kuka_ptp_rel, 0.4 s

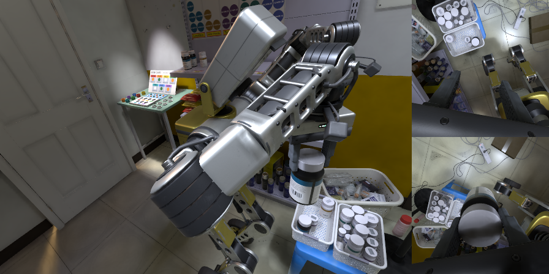R joints 130 38 -89 104 128 -106 124, 340 -138 1142, 0 0 -100, -80 -60 0, 56. L joints 143 36 -106 104 -45 97 33, 341 132 1141, 0 0 -100, -53 -85 0, 62. Torso joints 346. Base. Camera 372 -509 1448, -54 65 -53, 82 55 -15

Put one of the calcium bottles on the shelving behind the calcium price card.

R: GRIP(46.9)
SET_base({forward 0.0, left 0.0, turn_left -11.74})
